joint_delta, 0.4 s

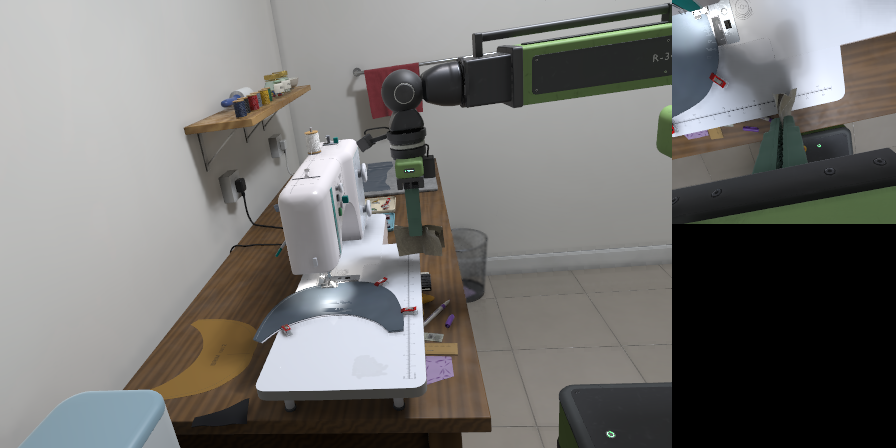R joints -6 53 0 -90 6, 621 58 898, 0 1 -100, 0 -100 -1, 3. Torso joints 654. Camera 602 919 1253, 18 -92 -35, -98 -14 -15

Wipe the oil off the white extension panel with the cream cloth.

R621491495499379503
